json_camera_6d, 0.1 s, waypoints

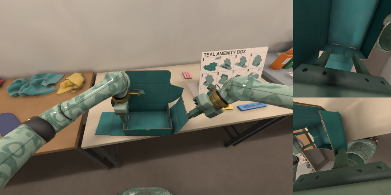R 184 84 487, -57 55 61, 82 38 42, 0. L -105 81 555, 0 65 76, -1 76 -65, 69. Base. Head 0 49. Camera 1333, 0 -66 -75
{"right": {"position": [0.184, 0.084, 0.487], "rotation": [0.005, -0.745, 0.667, 0.821, 0.384, 0.423], "gripper": 0.000}, "left": {"position": [-0.105, 0.081, 0.555], "rotation": [1.000, 0.005, -0.006, -0.008, 0.761, -0.648], "gripper": 0.069}, "base": [0.000, 0.000, 0.000], "head": [0.000, 0.850]}

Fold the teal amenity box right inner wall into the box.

{"right": {"position": [0.145, 0.068, 0.488], "rotation": [0.003, -0.747, 0.665, 0.851, 0.351, 0.390], "gripper": 0.009}, "left": {"position": [-0.106, 0.086, 0.560], "rotation": [1.000, 0.007, -0.019, -0.018, 0.754, -0.657], "gripper": 0.069}, "base": [0.000, 0.000, 0.000], "head": [-0.013, 0.846]}
